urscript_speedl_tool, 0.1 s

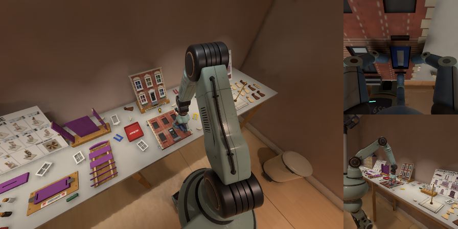R 82 723 460, 6 99 -13, 100 -6 -1, 50, tips 0 -35 134, 28 17 133, -28 16 133. Base. Camera 745, 0 78 63, 100 0 0

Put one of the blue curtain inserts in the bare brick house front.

speedl(in_tool([-0.004, 0.001, -0.022, 0.00, 0.00, 0.00]), a=5)
rq_move(158)
set_thumb([0.000, 0.000, 0.000])
set_index([0.000, 0.000, 0.000])
set_middle([0.000, 0.000, 0.000])
set_base([0.000, 0.000, 0.00])
